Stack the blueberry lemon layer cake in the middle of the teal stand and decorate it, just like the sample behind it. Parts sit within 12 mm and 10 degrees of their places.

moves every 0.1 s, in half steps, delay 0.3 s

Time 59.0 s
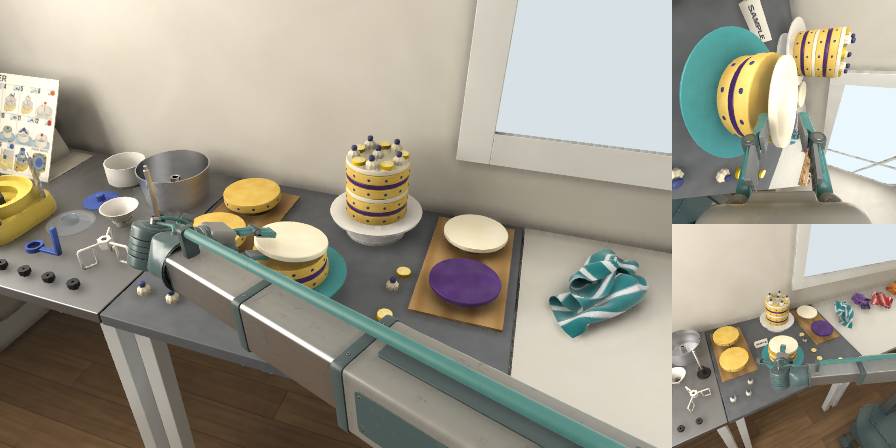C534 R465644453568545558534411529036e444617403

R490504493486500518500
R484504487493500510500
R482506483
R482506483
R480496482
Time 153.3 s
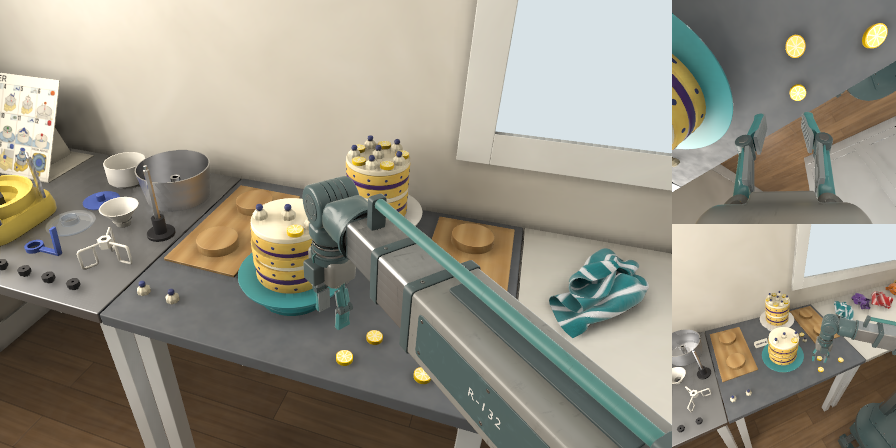C534 R500660419500600500561500421046e511600398

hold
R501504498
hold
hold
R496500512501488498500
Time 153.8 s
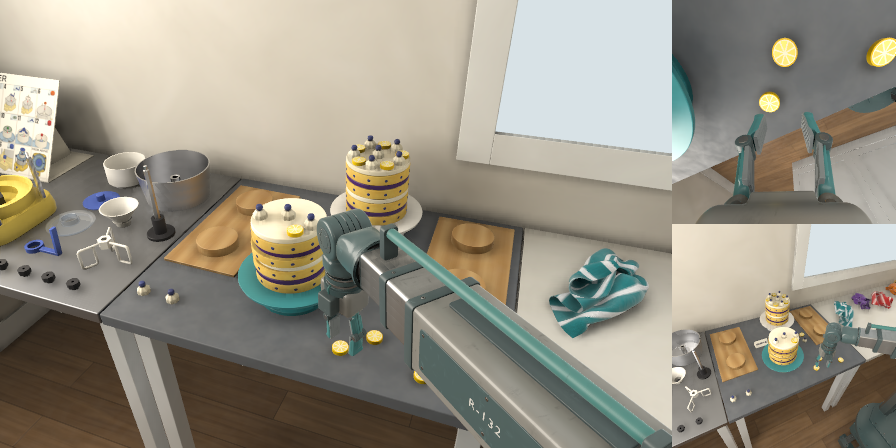C534 R504669415500600500568500427046e515610393

R492500523501476498500
R487500536500464500500
R486500543500458500500
R485500544500454500500
R485500544500452500500
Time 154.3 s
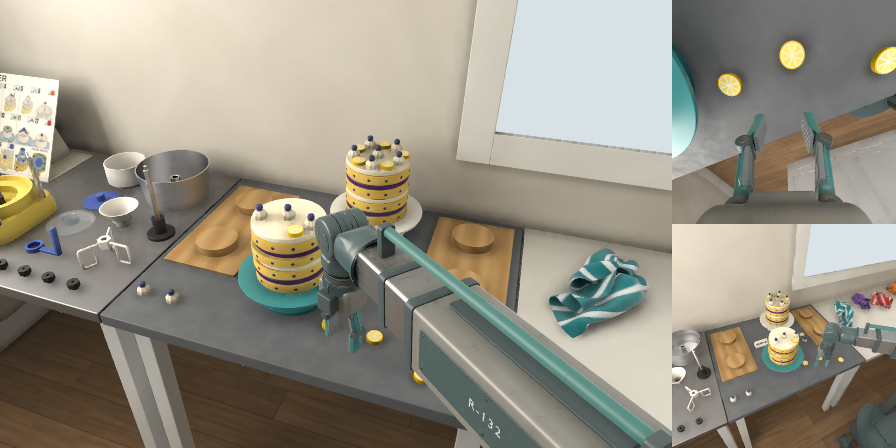C534 R503670417500600500574500432046e515610395

R486500540500456500500
R488500535500464500500
R492500523500476500500
hold
hold
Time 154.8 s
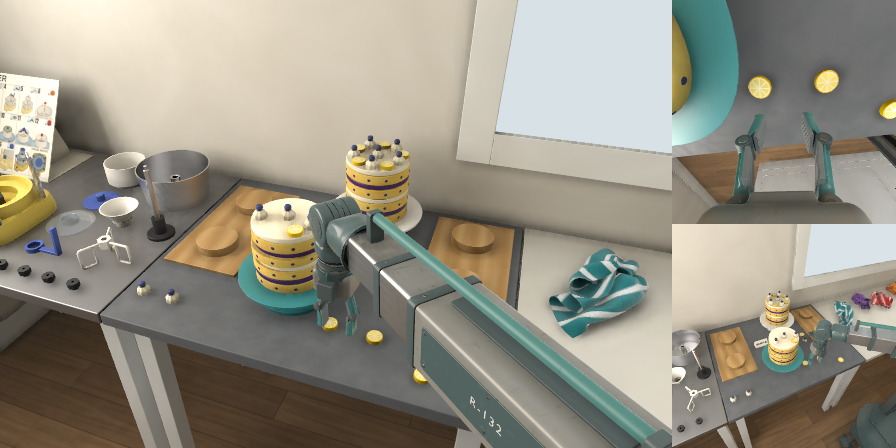C534 R500670426500600500591500459045e512610403

hold
hold
R500500504502488501500
R497500510502474501500
R495500513500460500500
R494500515500454500500
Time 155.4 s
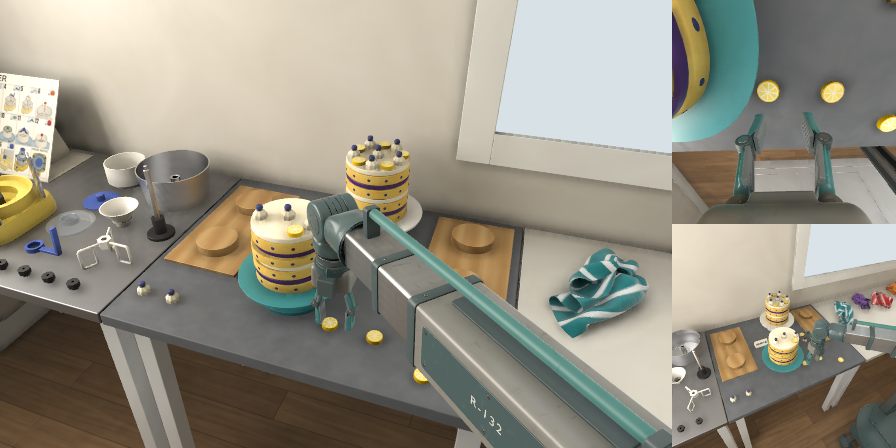C534 R500670428500600500594500467046e511610406

R495500513500452500500
R497500514500452500500
R497500514500450500500
R496500516500450500500
R494500515500450500500
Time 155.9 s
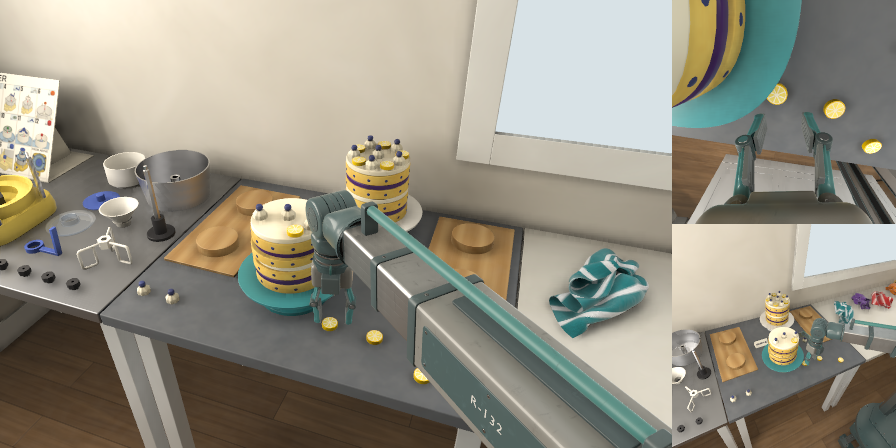C534 R499670431500600500600500495045e510611408

R494500515500452500500
R494500515500452500500
R496500516500452500500
R497500514500454500500
R496500512500460500500
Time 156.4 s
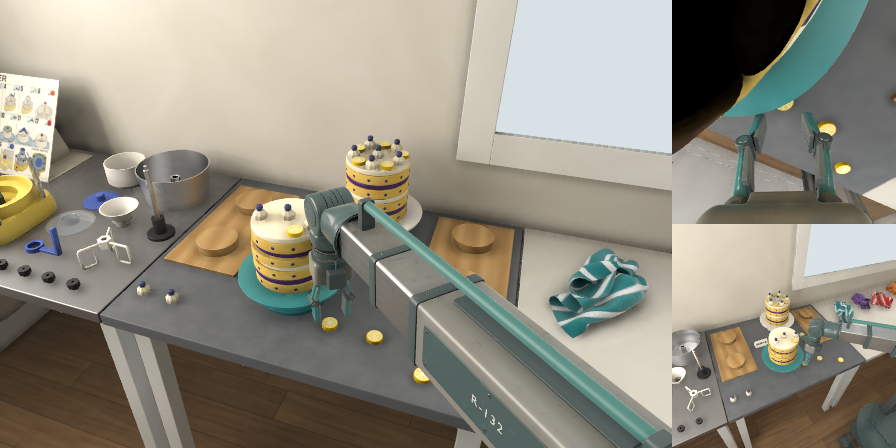C534 R498670434500600500595500530045e509611411

R498500508500474500500
R498500504500486500500
hold
hold
hold
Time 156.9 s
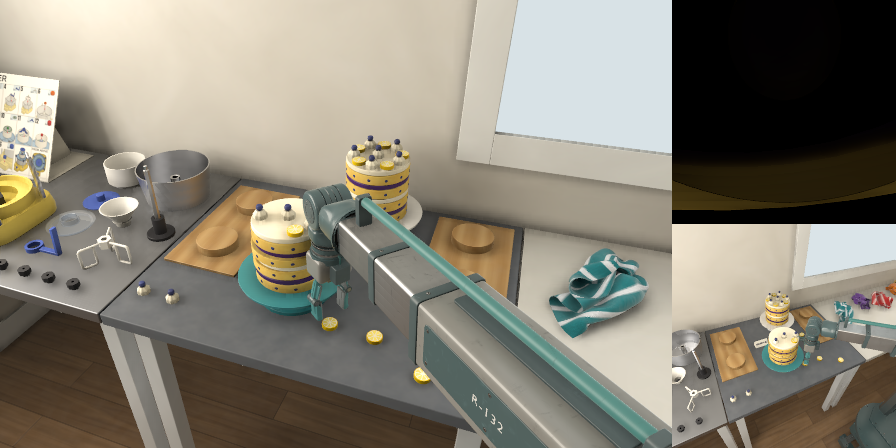C534 R497670437500600500583500556046e508611414

R500522500
R500544500
R499556502
R500550500
R500532500
hold
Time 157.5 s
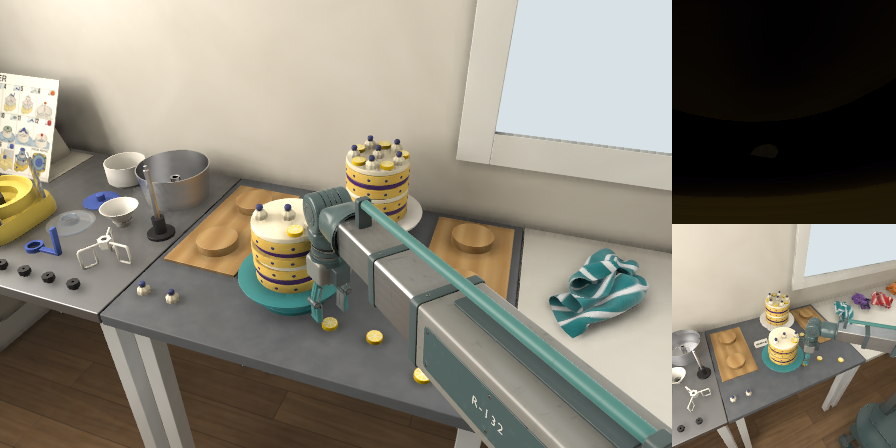C534 R497672437500600500582500557045e508613414

hold
hold
hold
R500500500500500500484
hold
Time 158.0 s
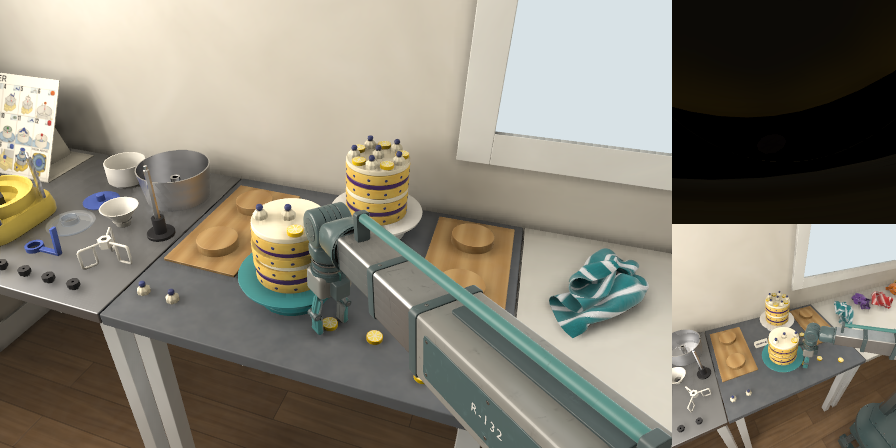C534 R497679437500600500583500556046e508619414

hold
hold
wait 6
R500492500
R500478500
R505464487
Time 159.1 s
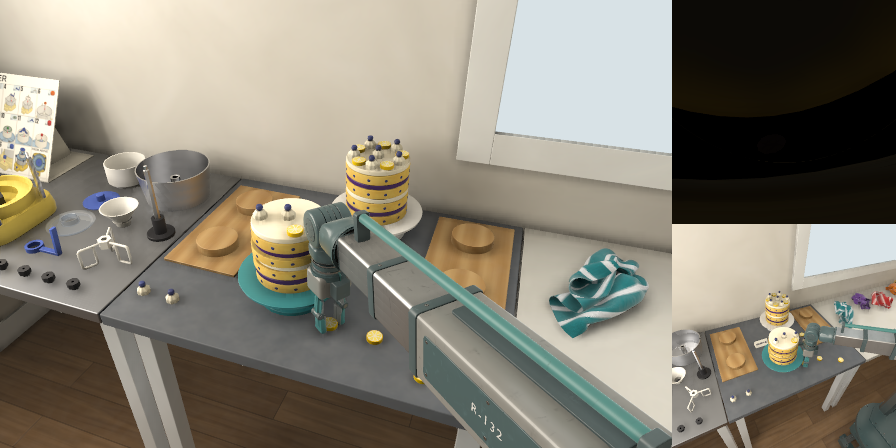C534 R497679437500600500583500556030e508619414

R510458464501500498500
R515448438
R514434419
R505414419501500498500
R486396436
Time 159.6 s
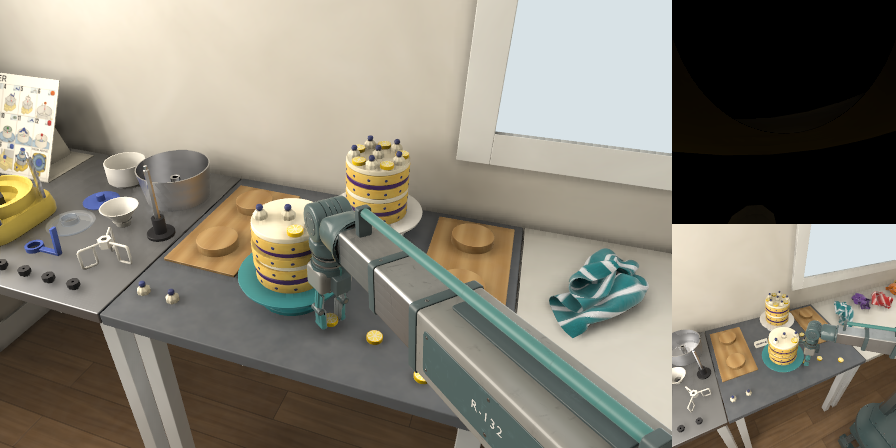C534 R498675435500600500583500556030e509615413

R470384468
R454380501
R442382528
R435388549
R431396565
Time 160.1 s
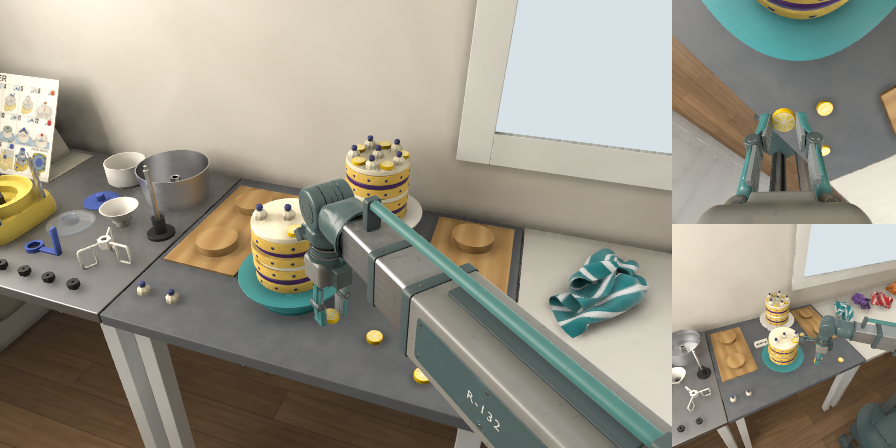C534 R497656421501600501582499557030e509599398

R428402575
R426410583
R425418589
R426432592
R426446596
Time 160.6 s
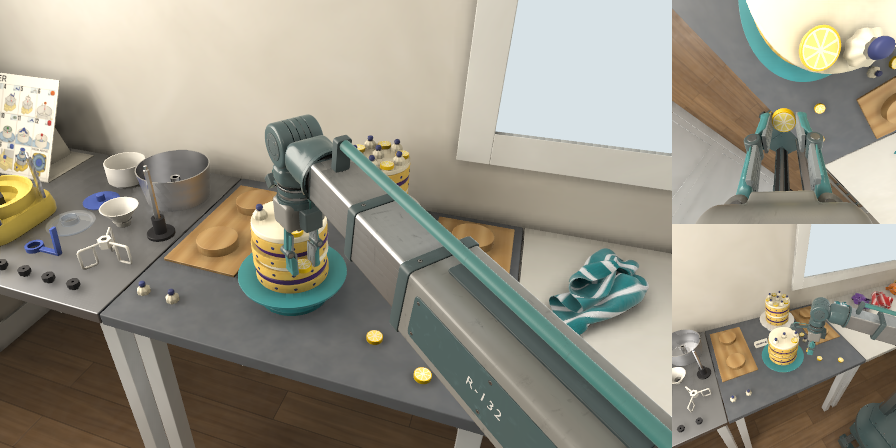C534 R485634430501600501582499557030e497580408

R434472585499500502500
R448504568
R468534542
R484554521
R494556506
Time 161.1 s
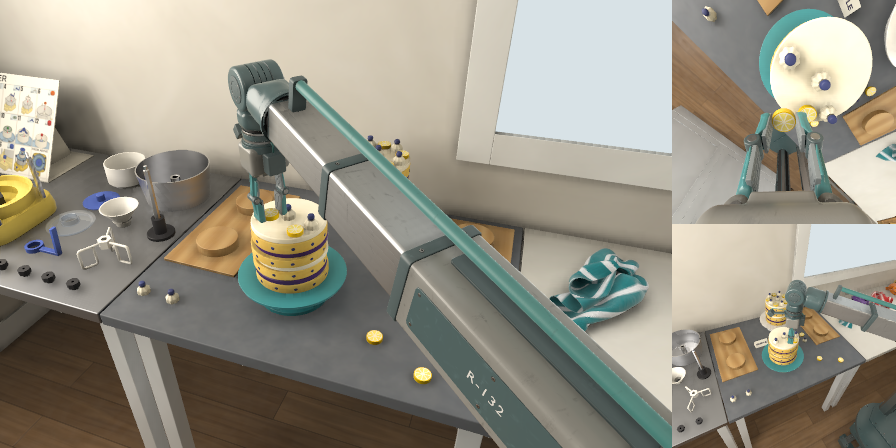C534 R470620449501600500582499557030e482568428

R499546502
R500532500
hold
hold
hold
